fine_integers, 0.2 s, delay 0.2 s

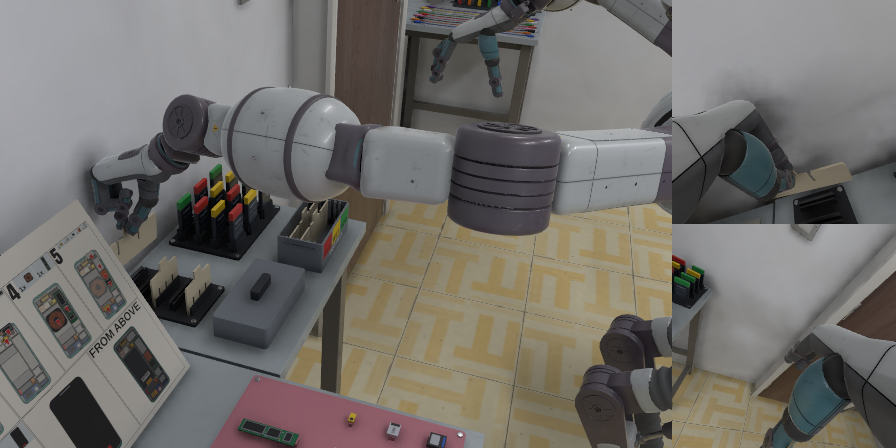R 601 -5 240, 0 0 -100, 100 0 0, 119, tips 21 -14 152, 30 130 154, 6 130 155. L 877 709 139, 17 6 -98, -89 -42 -18, 0, tips 21 -45 154, 26 -63 154, 9 -54 80. Base. Camera 84 1313 738, 45 -72 -53, -83 -55 4
60116,-455,24000,-22218,-22196,17,11900,2125,-1354,15192,2996,12956,15361,572,13025,15452,87671,70925,13870,-25313,16049,-1723,0,2129,-4531,15357,2558,-6287,15448,888,-5361,8015,0,0,0

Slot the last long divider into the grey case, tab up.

60108,-488,24002,-22222,-22194,12,11900,2125,-1353,15192,2996,12954,15362,572,13023,15453,84452,65735,18824,-25436,16066,-1532,0,2241,-5732,14999,2631,-5827,15259,888,-5557,7870,-10,-1,1
